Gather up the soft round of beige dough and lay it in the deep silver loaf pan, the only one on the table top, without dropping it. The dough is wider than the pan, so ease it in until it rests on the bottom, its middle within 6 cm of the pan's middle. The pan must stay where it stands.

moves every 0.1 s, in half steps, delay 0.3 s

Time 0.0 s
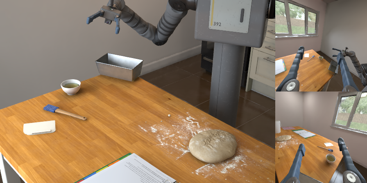C529 R460655697481507402406471516124e530704790 L564598645400507504504504600124e681645601

hold
R502502486
R505506466502498498500
R509512434506496498500
R512516408510494496500
R516520386512494496500
R521524376512494496500
R527526373512492496500
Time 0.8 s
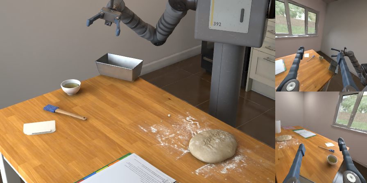C529 R461657688483510402405472513124e525703789 L564598645400507504504504600124e681645601

R531526373512492496500e421490452
R533526373514492496500
R537526373514492496500
R541526375514492494500
R545528375514492494500
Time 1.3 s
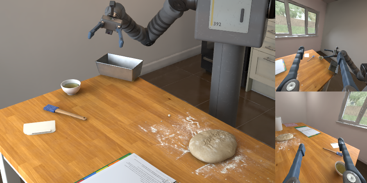C529 R466662664489518402404473506124e513701783 L564598645400507504504504600124e681645601

R547528377514492494500
R551528379514492496500e430480408
R557528381514492496500e438482401
R560528383514492494500e446484393
R566530385516490494500e456486387
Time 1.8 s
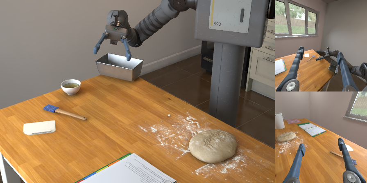C529 R475667638496528404403477498124e495697769 L564598645400507504504504600124e681645601

R570530389516490494500
R576530392516490494500
R580530394514490494500
R584530398514490494500
R588530400514490494500
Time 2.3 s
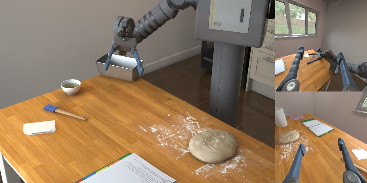C529 R490674611504539408402481488124e484694741 L564598645400507504504504600124e681645601

R594528406516490494500
R598528408516490494500e533502381
R602528414516490494500
R606530418514490494500
R610528424514492494500e524476402
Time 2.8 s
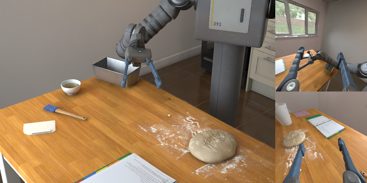C529 R508680591512549413403487480124e486693716 L564598645400507504504504600124e681645601

R612528428514492494500e512460410
R613528432514492496500e508448412
R615528438514490496500e516450414
R615526442514490494500e524452416
R613526448514490494500e526452421
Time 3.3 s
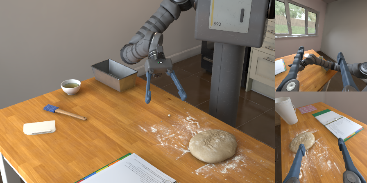C529 R531686574519557420404493473124e492688695 L564598645400507504504504600124e681645601

R599522458512492494500e527458433
R579518470508494496500e527472449
R550510483e523488468
R526506491502498498500
hold
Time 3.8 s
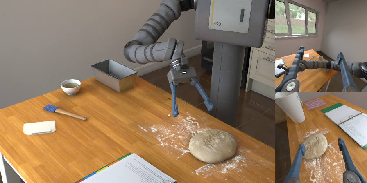C529 R552691564525563427406499467124e496680681 L564598645400507504504504600124e681645601

hold
hold
R506518488
R511536472500498500500
R519560458500496500500
R519570450500494500500
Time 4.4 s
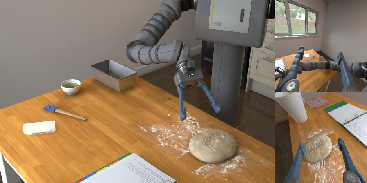C529 R557692563527564428406500466124e499679677 L564598645400507504504504600124e681645601

R519576456
R515574464
R510568478
R506562486
R502556492
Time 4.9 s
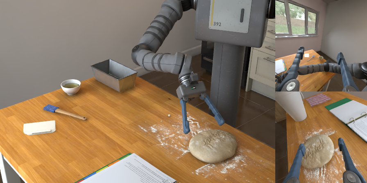C529 R560703555529564429407500463124e506682674 L564598645400507504504504600124e681645601

R502548494
R500536498500500502500
hold
R498518500500500504460
R498514500500500504460
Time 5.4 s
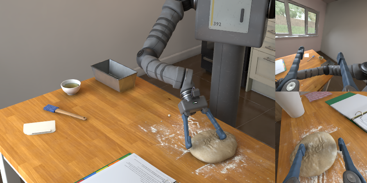C529 R562715551529564429407501463124e511687674 L564598646400507504504504600124e681645601

R498514500500500504460
hold
R498512500500502506460
R494514498500502506490
R492516496500502506490
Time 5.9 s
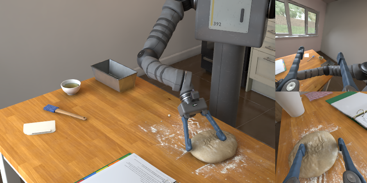C529 R562717551531564429408502462119e511687674 L564598646400507504504504600124e681645601

R492516498500502504490
R492516498500502504490
R492514498500502504490
R492514498500502504490
R492516498502502504490
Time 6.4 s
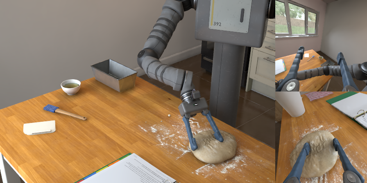C529 R562717552530564429408502462090e511687674 L564598646400507504504504600124e681645601

R492516498502502504490
R494514498502500504490
R492514498500502504490
R492516498500502504490
R494516500500502504490
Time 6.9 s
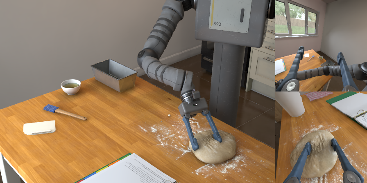C529 R563717552530563429408502462071e511687674 L564598646400507504504504600124e681645601

R494514500502500504490
R492514500502500504490
R492516498502502502490
R494514500502502502490
R494514500502502502490
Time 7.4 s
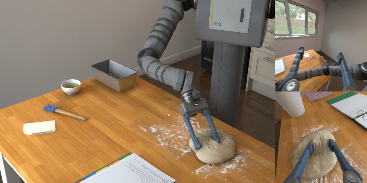C529 R562717551530563429408501462066e511687674 L564598646400507504504504600124e681645601

R492514500502500502490
R492516500500500502490
R492514500500502502490
hold
R494514498502502504490
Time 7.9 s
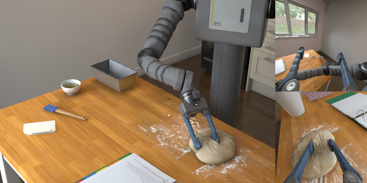C529 R562716551530564429408501462058e511687674 L564598646400507504504504600124e681645601

R494516498502500504490
R494516500502500502490
R492516500502500502490
R492516500502502502490
R492516500502502502490
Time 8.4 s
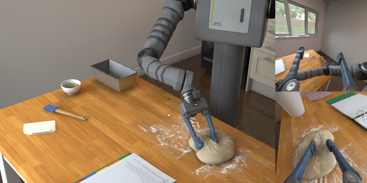C529 R562716551530563429408500462041e511687674 L564598646400507504504504600124e681645601

R494516500502502502490
R494516500502500502490
R494516500502500502490
R494516500502500502490
R492516500502502502490
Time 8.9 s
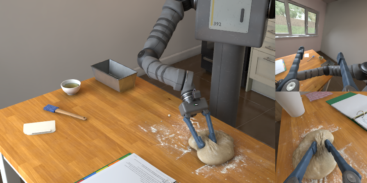C529 R562716551529563428407500462030e511687674 L564598646400507504504504600124e681645601

R492516500502502502490
R494516502504502500490
R494516502504500500490
R494516502502500502491
R494516500502500502492
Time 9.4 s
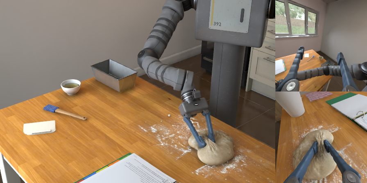C529 R562716551529563428407500462018e511687674 L564598646400507504504504600124e681645601

R494516502502500502492
hold
hold
R494502500
R494484502
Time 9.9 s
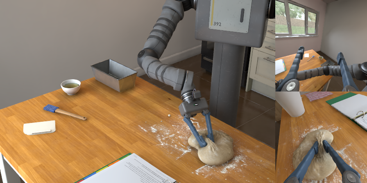C529 R562716551530563428408500462012e511687674 L564598646400507504504504600124e681645601

R494462502500502504500
R494440504498500508500
R496410510492498516500
R496390516487496526500e452434485
R495376524483494534500e442412483
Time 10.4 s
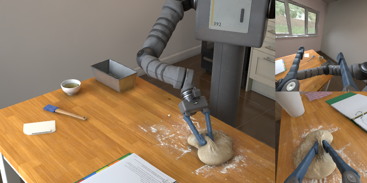C529 R562713552528564429407498462011e510685673 L564598645400507504504504600124e681645601

R493372528483492540492e438396481
R489372532483492540500e442394485
R483378536483492540500e440384493
R465388545481492538500e432382511
R447398555483492536497e423388530
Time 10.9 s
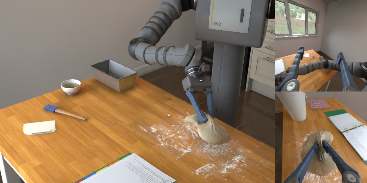C529 R560689556516561422413472460010e499668670 L564598645400507504504504600124e681645601

R427418566485490530500e419414556
R412434572487490526500
R402454574492492520500
R396468576494492514500
R392480578494492510500
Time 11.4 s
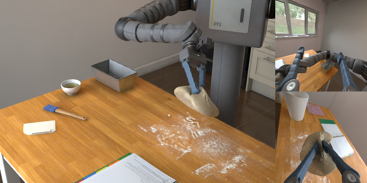C529 R549669567506554416425447461007e483648677 L564598645400507504504504600124e681645601

R390490580496492508500
R392494584496492506500
R398496588496492506500
R406494596496494506500
R412496602496494506500
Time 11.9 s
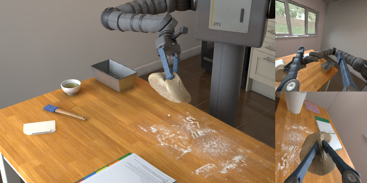C529 R527666584507550414432439459007e468646702 L564598645400507504504504600124e681645601

R420496608496494506500
R424498612498492506500
R428496616498492506500
R432494617496492506500
R435496619496494504500
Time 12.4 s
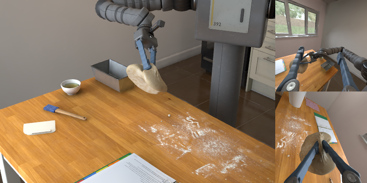C529 R508666605509548413437435458007e461642734 L564598645400507504504504600124e681645601

R439496621496494504500
R441498623498494504500
R445498625498494506500
R447496623498494506500e573442636
R449494621496494506500e579462626
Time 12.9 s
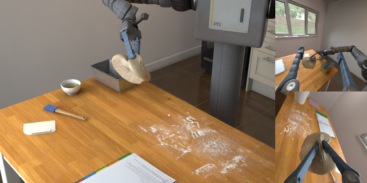C529 R494666630512546412441432456007e467631769 L564598645400507504504504600124e681645601

R451494621496494506500e585490620
R451494625496494504500
R455496627496492504500
R459494627496492504500
R465496619496492504500
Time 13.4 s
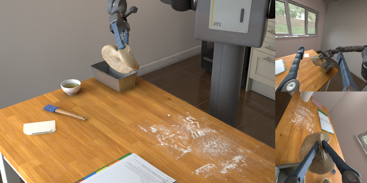C529 R483666656513545412446429455007e484624796 L564598645400507504504504600124e681645601

R470496609496494504500
R476498588498494504500
R483498566
R489496538
R496496518500498502500
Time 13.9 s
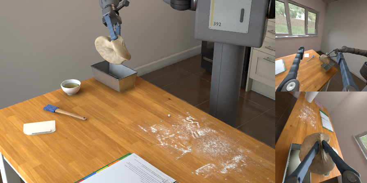C529 R475665680516543411449426455007e503634813 L564598645400507504504504600124e681645601

hold
R500498502
hold
hold
hold
hold
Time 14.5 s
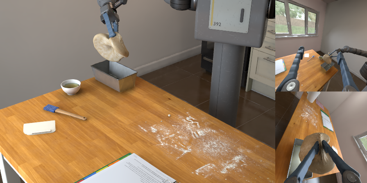C529 R474665685517543411451426455007e506635815 L564598645400507504504504600124e681645601

R500514506
R498534510
R498556510
R498566506
R502574504
R502578504
R502582504502500500500
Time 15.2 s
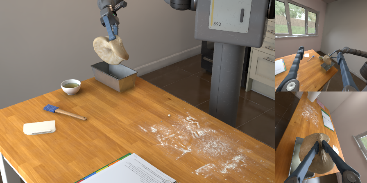C529 R473670686517543411451426455006e506637815 L564598645400507504504504600124e681645601

R504580504504500498500
R504572502508500492500e486516490
R502562504512500488500e478504486
R500550502514500484500
R502546502518500482500
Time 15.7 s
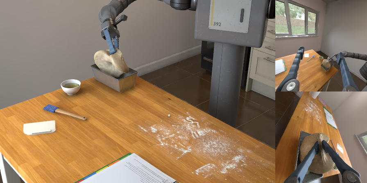C529 R473687687517543411451426454006e505642814 L564598645400507504504504600124e681645601

R500540502520500478500
R502538502523500476500
R500536502525500475507
R502534502527500473500
R502534502527502471500
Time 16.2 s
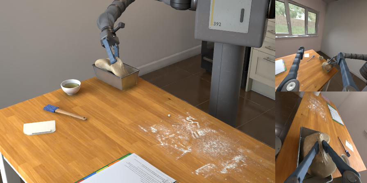C529 R474698687522550416443437447006e500641810 L564598645400507504504504600124e681645601

R502534502527502471500
R502536502529502471500
R502536502529500471500
R502532502525500475500
R502528504520500478500
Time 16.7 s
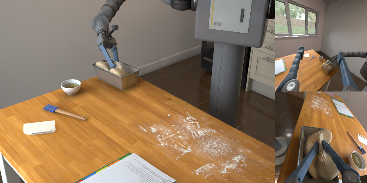C529 R474704687532558425433458439007e490635803 L564598645400507504504504600124e681645601

hold
R504518504
hold
hold
hold
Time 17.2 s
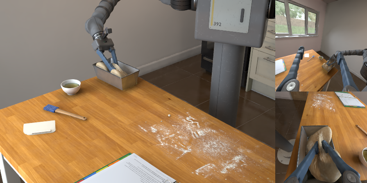C529 R474707687542563434429478434007e483632796 L564598645400507504504504600124e681645601

hold
R506520508
R508526510
R508526510
hold
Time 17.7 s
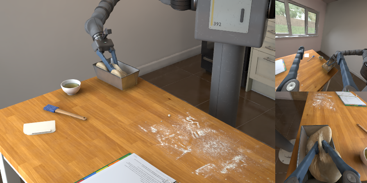C529 R474708687542563435428479433007e483632796 L564598645400507504504504600124e681645601

hold
hold
R502512504
hold
R502514502502500496526
hold
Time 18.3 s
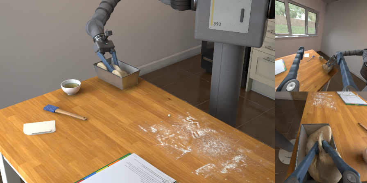C529 R474710687542563435428479434007e483633796 L564598645400507504504504600124e681645601

hold
hold
hold
hold
R500506502
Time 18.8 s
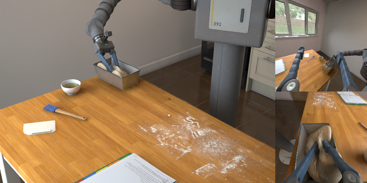C529 R475711688543563435428480434020e483633796 L564598645400507504504504600124e681645601

R498490506
R498470512
R496450518e522492522
R499438524502500500500
R513438528
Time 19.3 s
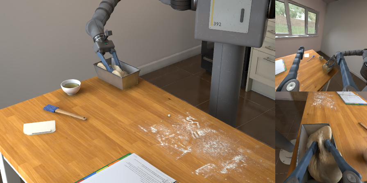C529 R475709688543563435428480434033e484632797 L564598645400507504504504600124e681645601

R529450535504498500500
R547470541
R559488543504496500500
R561500539504496500500
R553502533
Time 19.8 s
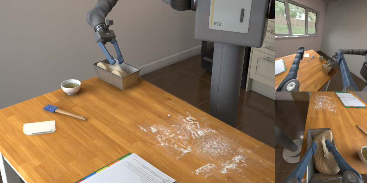C529 R477698694543564436428481433033e489629802 L564598645400507504504504600124e681645601

R534502521502498500500
hold
hold
hold
hold
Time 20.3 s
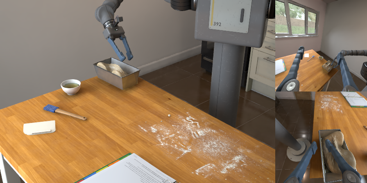C529 R488698701543566438429482432033e498625809 L564598645400507504504504600124e681645601

R502514502500500500494
R502530502e496512498
R500540500500502500500e492516496
R496542498e488516492
R496540496e486512490
R496536496e486510490
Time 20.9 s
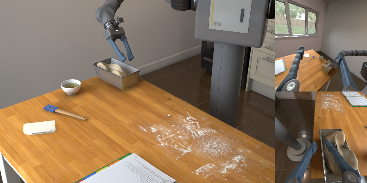C529 R488701701544565438429482431033e497627809 L564598645400507504504504600124e681645601

R498524498e490506494
Re496504496
hold
R500500500502500500473
hold
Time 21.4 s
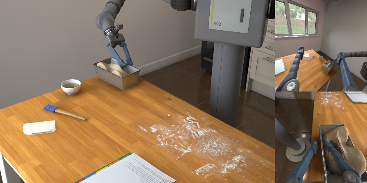C529 R487708700543565438429482432027e495629807 L564598645400507504504504600124e681645601

R500500500
hold
hold
hold
hold
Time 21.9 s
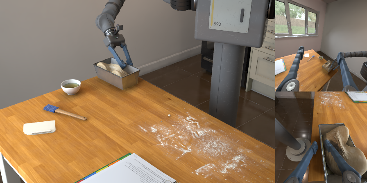C529 R487708701543566438429483432027e495629807 L564598645400507504504504600124e681645601

hold
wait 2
R500498512500496500500
R499498524500490500500
R499498536500484498500
R499498544500480498500
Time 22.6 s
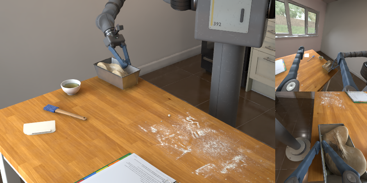C529 R487708700543566438429482431005e495629807 L564598645400507504504504600124e681645601

R501498548502478498500
R499498550502478498500
R499498548502478498500
R499498546500480498500
R499500544500480500500
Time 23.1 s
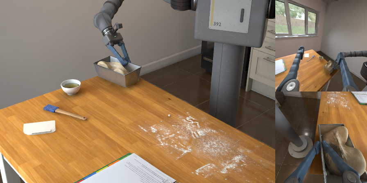C529 R487708707549566443437482424004e495628807 L564598645400507504504504600124e681645601

R499500542500482500500
R499500538500482498500
R499502530502486498500
R500500518
hold
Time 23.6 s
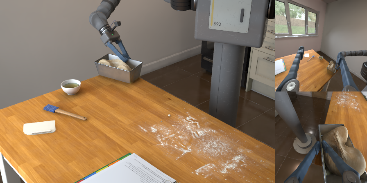C529 R487708717557566451450482416004e495625807 L564598645400507504504504600124e681645601

R500500504
hold
hold
R500500500502500498524
hold
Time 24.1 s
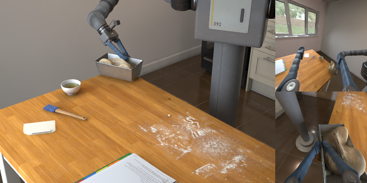C529 R487708721561566455455482412004e494624806 L564598645400507504504504600124e681645601

hold
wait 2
R500500500
R500500500500500500500
Re504506504
R500490502
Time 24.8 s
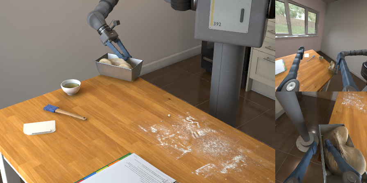C529 R487708721561566456455483412030e494624806 L564598645400507504504504600124e681645601

R502474506
R504454508500500500503
R504440508
R494428508500500500523
R478420504
R462414499500500500540e502484498
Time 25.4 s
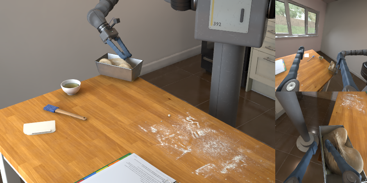C529 R487703722561566456455482412030e497623808 L564598645400507504504504600124e681645601

R448410497500500500536e490488490
R440410495500500498540
R438408493
R442418493500500498527
R452432493
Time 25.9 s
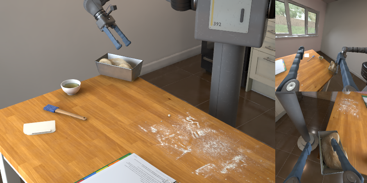C529 R482688723560566456455483412082e498619808 L564598645400507504504504600124e681645601

R468454495
R482476498
hold
hold
hold
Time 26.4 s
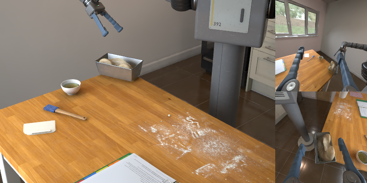C529 R470671721561566456455483412124e493616804 L564598645400507504504504600124e681645601

hold
hold
hold
hold
hold
